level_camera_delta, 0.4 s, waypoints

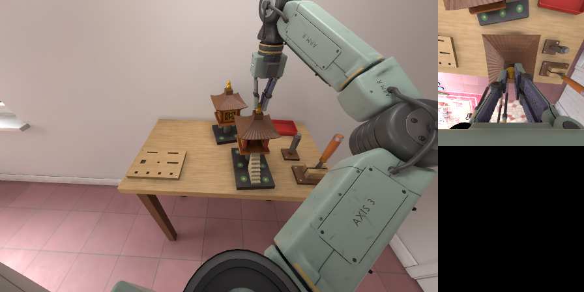R 138 252 479, 0 100 0, 100 0 6, 13. Base. Camera 547, 0 68 73, 100 0 0

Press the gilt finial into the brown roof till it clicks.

R500499500500500500514 B500500500
